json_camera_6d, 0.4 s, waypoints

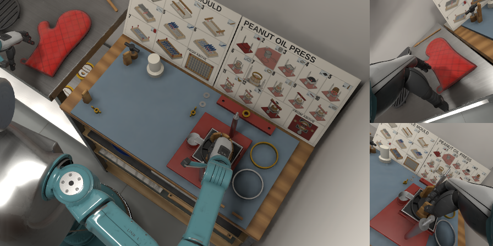R 87 95 1291, -20 23 95, 53 -79 30, 4, tips 15 37 124, 24 57 125, 6 56 126. L -577 -242 1473, 1 38 92, -42 84 -35, 96, tips 15 12 123, 21 -106 124, 4 -106 125. Base. Camera 1387, -1 -38 -92
{"right": {"position": [0.087, 0.095, 1.291], "rotation": [-0.824, -0.565, -0.035, 0.531, -0.793, 0.300], "gripper": 0.004, "thumb": [0.015, 0.037, 0.124], "index": [0.024, 0.057, 0.125], "middle": [0.006, 0.056, 0.126]}, "left": {"position": [-0.577, -0.242, 1.473], "rotation": [0.909, 0.382, -0.164, -0.416, 0.841, -0.345], "gripper": 0.096, "thumb": [0.015, 0.012, 0.123], "index": [0.021, -0.106, 0.124], "middle": [0.004, -0.106, 0.125]}, "base": [0.000, 0.000, 0.000]}

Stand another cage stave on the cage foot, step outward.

{"right": {"position": [0.087, 0.094, 1.291], "rotation": [-0.824, -0.565, -0.035, 0.531, -0.792, 0.300], "gripper": 0.007, "thumb": [0.015, 0.036, 0.124], "index": [0.024, 0.058, 0.125], "middle": [0.007, 0.058, 0.126]}, "left": {"position": [-0.577, -0.242, 1.473], "rotation": [0.909, 0.382, -0.164, -0.416, 0.841, -0.345], "gripper": 0.096, "thumb": [0.015, 0.012, 0.123], "index": [0.021, -0.106, 0.124], "middle": [0.004, -0.106, 0.125]}, "base": [0.000, 0.000, 0.000]}
